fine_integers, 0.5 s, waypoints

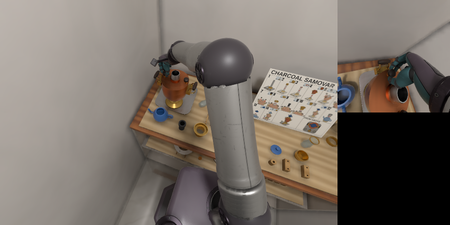R 569 410 255, 0 0 -100, 68 73 0, 20, tips 15 28 124, 24 63 125, 6 63 125, -10 40 64, -21 39 58. Base. Camera 7 179 858, 48 18 -86, 35 -94 0
56931,40965,25484,11560,29200,-40,1995,1481,2829,12430,2415,6317,12539,628,6332,12516,-1009,4039,6390,-2110,3912,5799,0,0,0

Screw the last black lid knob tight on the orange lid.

56802,40881,25387,22747,21639,-30,431,1733,5011,11711,2245,5139,12142,536,5443,12110,-1001,4020,5860,-2082,3919,5362,8,-21,2
